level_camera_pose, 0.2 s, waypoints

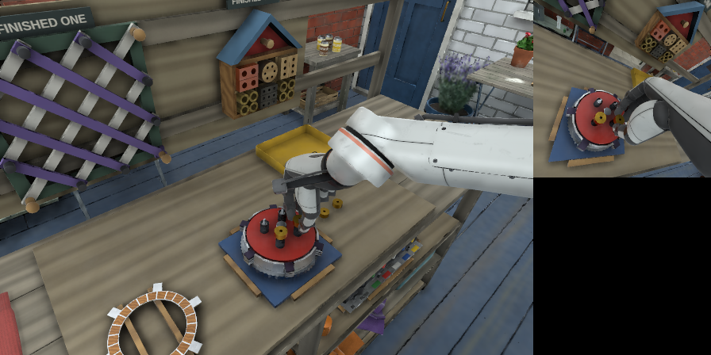R 84 484 467, 1 100 -1, -26 1 97, 15, tips 22 49 176, 34 88 178, 8 83 177, -14 58 84, -30 58 76. Base. Camera 614, 2 63 78, 100 -3 0
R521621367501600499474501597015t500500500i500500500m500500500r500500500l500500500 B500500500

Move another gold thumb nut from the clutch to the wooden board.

R521621367500600500454500589000t502521493i498489497m500492497r500501497l500501498
